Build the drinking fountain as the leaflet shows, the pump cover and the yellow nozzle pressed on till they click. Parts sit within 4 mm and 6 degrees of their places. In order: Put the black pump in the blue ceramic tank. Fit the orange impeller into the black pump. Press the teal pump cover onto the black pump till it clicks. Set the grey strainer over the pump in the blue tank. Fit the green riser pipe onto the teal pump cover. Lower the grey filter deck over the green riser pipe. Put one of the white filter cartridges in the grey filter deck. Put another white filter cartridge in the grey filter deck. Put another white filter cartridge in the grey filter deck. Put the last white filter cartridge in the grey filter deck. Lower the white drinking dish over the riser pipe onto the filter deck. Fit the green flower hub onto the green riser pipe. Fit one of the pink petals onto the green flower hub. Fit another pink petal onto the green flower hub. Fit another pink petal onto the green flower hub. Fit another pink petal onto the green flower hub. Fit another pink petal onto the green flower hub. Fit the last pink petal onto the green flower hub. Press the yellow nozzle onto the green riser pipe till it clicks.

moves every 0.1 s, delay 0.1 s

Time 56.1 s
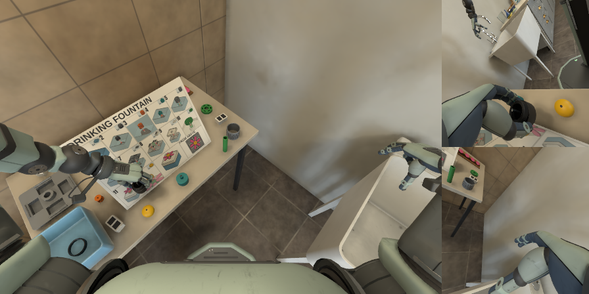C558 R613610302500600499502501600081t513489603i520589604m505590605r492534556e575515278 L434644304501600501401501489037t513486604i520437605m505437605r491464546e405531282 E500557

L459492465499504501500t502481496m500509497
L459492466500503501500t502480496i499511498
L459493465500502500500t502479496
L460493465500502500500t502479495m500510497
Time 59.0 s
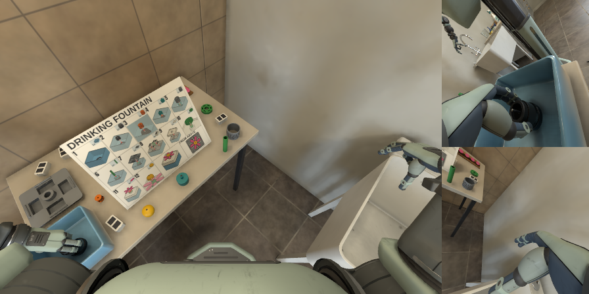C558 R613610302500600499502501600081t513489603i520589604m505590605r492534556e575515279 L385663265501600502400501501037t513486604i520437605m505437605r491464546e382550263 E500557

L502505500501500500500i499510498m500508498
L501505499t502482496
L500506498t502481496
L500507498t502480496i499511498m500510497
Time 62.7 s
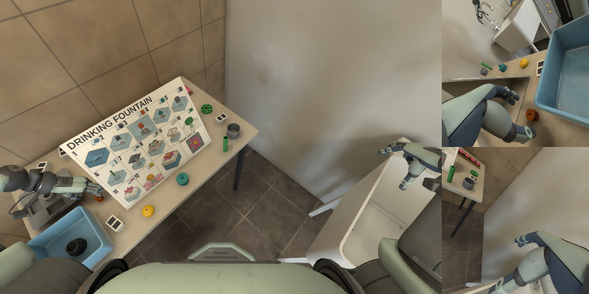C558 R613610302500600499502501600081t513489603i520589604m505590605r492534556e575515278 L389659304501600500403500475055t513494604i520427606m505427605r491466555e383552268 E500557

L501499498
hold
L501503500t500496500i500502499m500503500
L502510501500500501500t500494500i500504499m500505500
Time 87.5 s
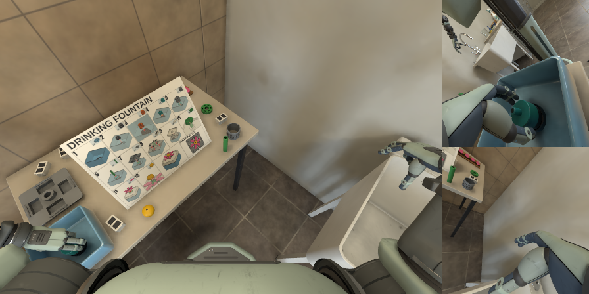C558 R613610302500600499502501600081t513489603i520589604m505590605r492534556e575515279 L387660265500600501400500500057t512495604i520426605m505426605r491466555e382547262 E500557

L500492498
hold
L500499499
hold
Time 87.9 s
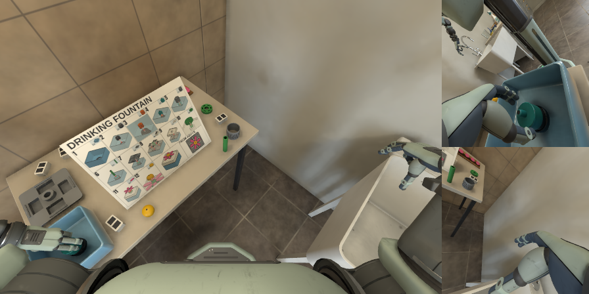C558 R613610302500600499502501600081t513489603i520589604m505590605r492534556e575515279 L386657265501600502400501501057t512495604i520426605m505426605r491466555e383544262 E500557

Lt500497500i500501500m500502500
Lt500494500i500505500m500505500
Lt500491500i500508500m500508500
Lt500489500i500510500m500510500
Lt500488500i500511500m500511500
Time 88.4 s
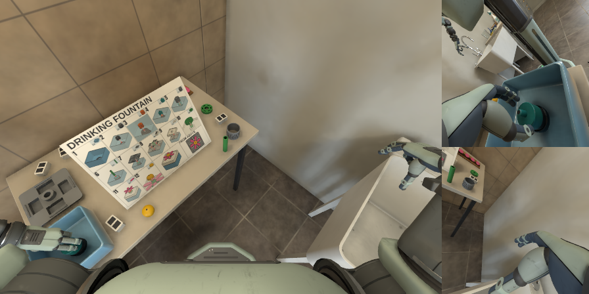C558 R613610302500600499502501600081t513489603i520589604m505590605r492534556e575515279 L386657265501600502400501501045t512489604i520432605m505432605r491466555e383544262 E500557

Lt500490500i500511500m500511500
Lt501489498i499506499m500506498r500500499
Lt500502500i500501500m501501500r501500500
Lt500501500i500502500m501501500
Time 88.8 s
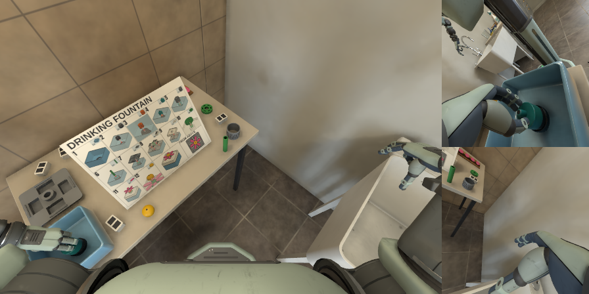C558 R613610302500600499502501600081t513489603i520589604m505590605r492534556e575515279 L386657265501600502400501501021t513476604i520443605m505443604r491466555e383544262 E500557

Lt500501500i500501500m500500501r500500501
Lt502478493i499511497m499510496r500500499
Lt500501501i500501500m500501500r499500500
Lt500501501i500500501m500501500
Lt499509503i501496501m500496502r500500501
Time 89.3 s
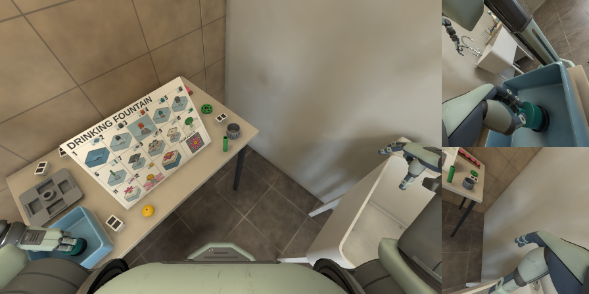C558 R613610302500600499502501600081t513489603i520589604m505590605r492534556e575515279 L386657265501600502400501501008t513469602i519448604m505448603r492466555e383544262 E500557

Lt500504501m500498501
L500502499t500502501i500499500
L500505499500499501500
L500507499
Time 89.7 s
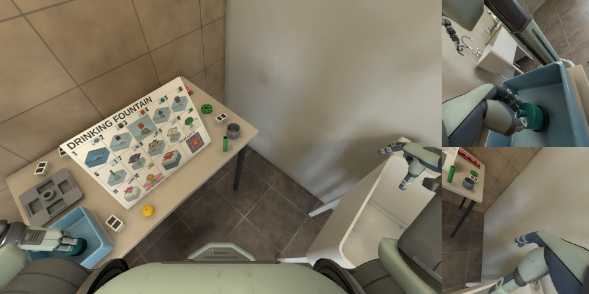C558 R613610302500600499502501600081t513489603i520589604m505590605r492534556e575515279 L386658265501600502400501501020t513477605i520445605m505444605r492466556e383545262 E500557

L500508499t500499500
L500511500
L499513500
hold
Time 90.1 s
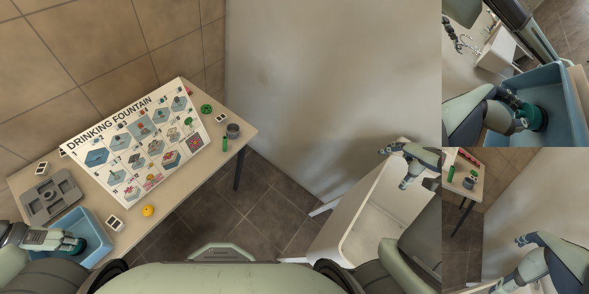C558 R613610302500600500502501600081t513489603i520589604m505590605r492534556e574515279 L385659266499600501400499501021t512479605i520445605m505445605r492466556e382546263 E500557

Lt501497499
hold
Lt501496499i501498501
L498510500t501498500i501494502m500496501
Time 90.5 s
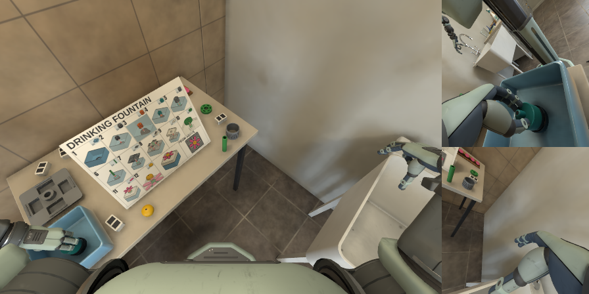C558 R613611303500600499502501600081t513489603i520589604m505590605r492534556e573515280 L385659266499600501400499501022t512479604i520446605m505445605r492466556e382546263 E500557

L499495499500500500500t501502500i500489501m500491500
L502478501t501507500i500484501m500486500
L513469510500499500500t500512500i500487499m500488500e515470502
L525472518t500513500i500490499m500490500e516472503
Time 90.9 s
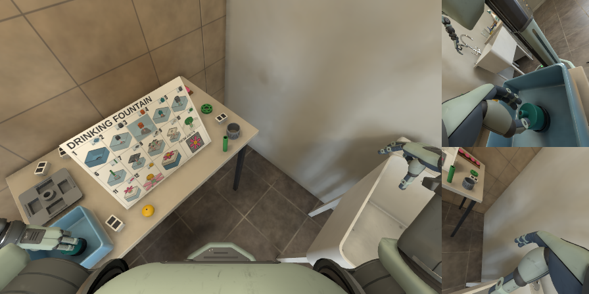C558 R613610302500600499502501600081t513489603i520589604m505590605r492534556e575515279 L387654265500600501400500501032t513481604i520436606m505437605r492466556e386541263 E500557

L534482527499498500500t499513500i500492500m500491500
L539492533t500512500i500491500m500490500
L540498536500498499500t500512500i500490500m500489500
L540499536501498499500t500509500
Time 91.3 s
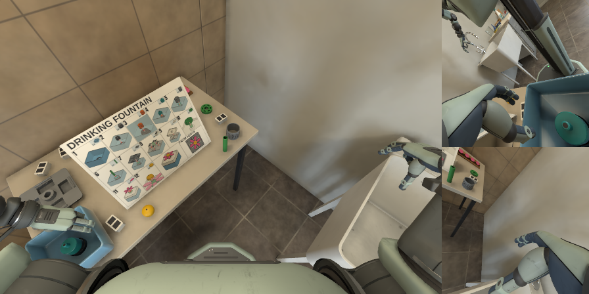C558 R613610302500600499502501600081t513489603i520589604m505590605r492534556e574515279 L400647277499600499400499499059t513496604i520424605m505425605r492466556e391533267 E500557

L540498535501498500500m500495500
L541497534500498500500
L541498535500498500500
L541498536501498500500
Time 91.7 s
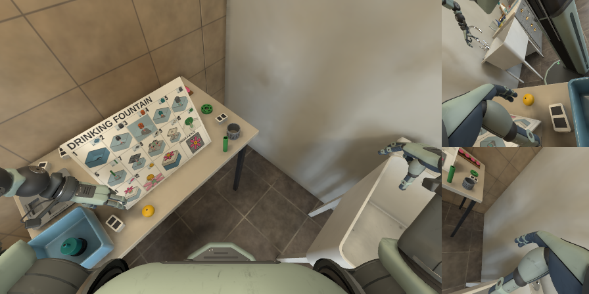C558 R613610302500600499502501600081t513489603i520589604m505590605r492534556e575515279 L418646292499600499400499496076t513505604i520417605m505417605r492466556e396532272 E500557

L540498535501498499500
L540497535501498499500
L540497535501497500500
L541498535501495500500
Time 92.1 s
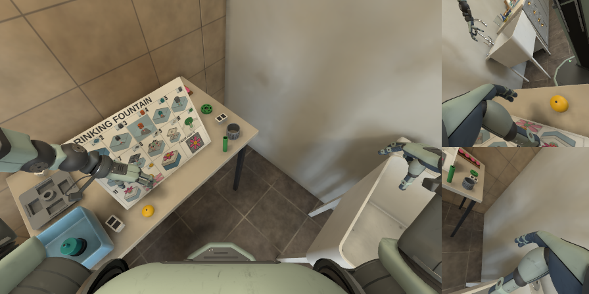C558 R613610302500600499502501600081t513489603i520589604m505590605r492534556e575515278 L436645308500600500400500493076t513505604i520417605m505416605r492466556e402534281 E500557

L541498535500493499500
L540497535500491499500
L540497534501489500500
L540498534501487500500e521509518
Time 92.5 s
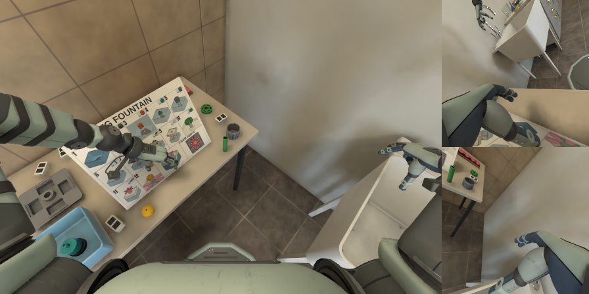C558 R613610302500600499502501600081t513489603i520589604m505590605r492534556e574515278 L454645324500600499402499483076t513505604i520417605m505416605r492466556e411537291 E500557

L540498535501484499500
L540497535501483499500
L539497534500483500500
L539497534500483500500
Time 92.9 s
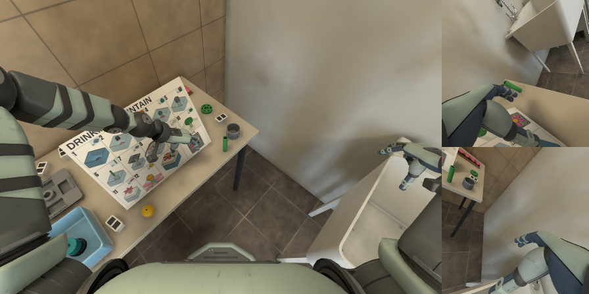C558 R613610302500600499502501600081t513489603i520589604m505590605r492534556e574515278 L473644339500600500408500461076t513505604i520417605m505416605r492466556e422540298 E500557

L540497535501483500500
L540498535501483499500
L540498534501483499500
L539497534501483500500
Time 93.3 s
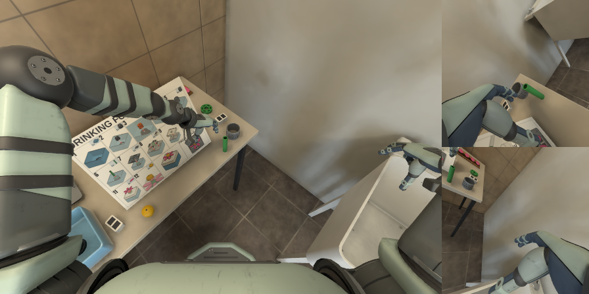C558 R613610302500600499502501600081t513489603i520589604m505590605r492534556e574515278 L490643355500600499421499439076t513505604i520417605m505416605r492466556e437544304 E500557

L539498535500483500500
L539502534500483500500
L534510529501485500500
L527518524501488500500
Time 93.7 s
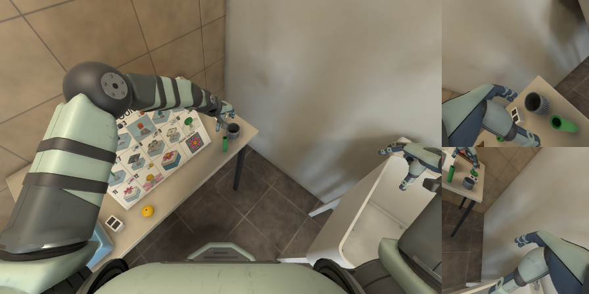C558 R613610302500600499502501600081t513489603i520589604m505590605r492534556e574515278 L508643370499600499440499420076t513505604i520417605m505416605r492466556e456553307 E500557

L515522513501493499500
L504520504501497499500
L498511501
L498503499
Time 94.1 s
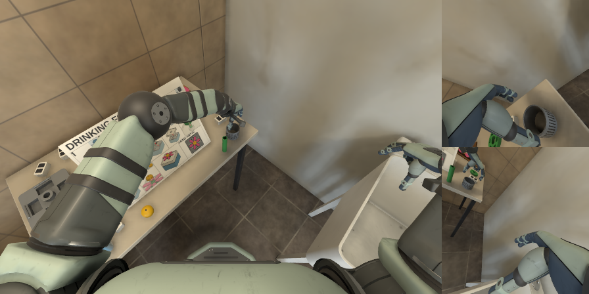C558 R613610302500600499502501600081t513489603i520589604m505590605r492534556e573515278 L516652377500600499450499413076t513505604i520417605m505416605r492466556e466566307 E500557

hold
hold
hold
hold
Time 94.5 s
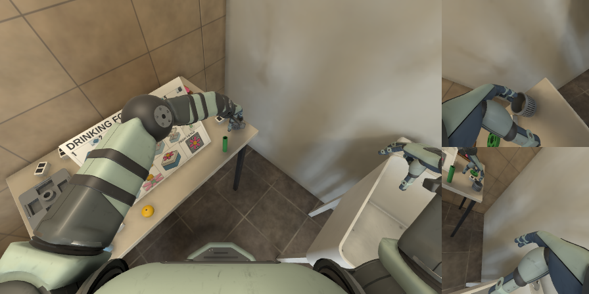C558 R613610302500600499502501600081t513489603i520589604m505590605r492534556e574515278 L516653377500600500450500413076t513505604i520417605m505416605r492466556e467567308 E500557

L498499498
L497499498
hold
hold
